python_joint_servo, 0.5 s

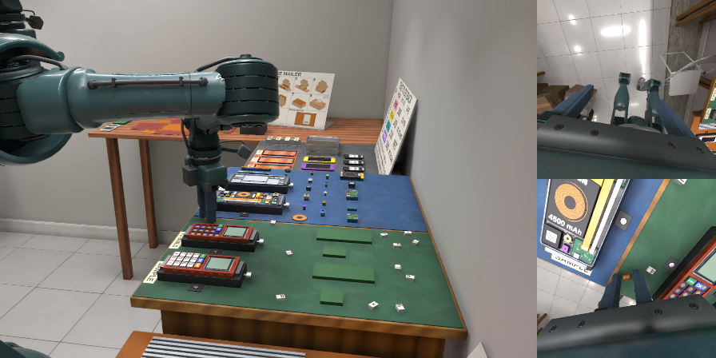R joints 98 65 -116 117 -96 72 82, 387 -286 17, 0 0 -100, -49 -87 -1, 22. L joints 122 49 -90 124 -58 98 -102, 313 162 269, 0 0 -100, 0 -100 0, 110. Torso joints 370. Base. Camera -349 -828 428, 83 44 -34, 47 -88 0
right.servo_j([1.704, 1.128, -2.018, 2.046, -1.671, 1.249, 1.429])
right.gripper.move(0.022)
left.servo_j([2.135, 0.848, -1.566, 2.172, -1.017, 1.704, -1.776])
left.gripper.move(0.110)
torso.move(0.370)
base.move(0.000, 0.000, 0.000)

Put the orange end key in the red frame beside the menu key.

right.servo_j([1.703, 1.129, -2.017, 2.048, -1.672, 1.249, 1.430])
right.gripper.move(0.010)
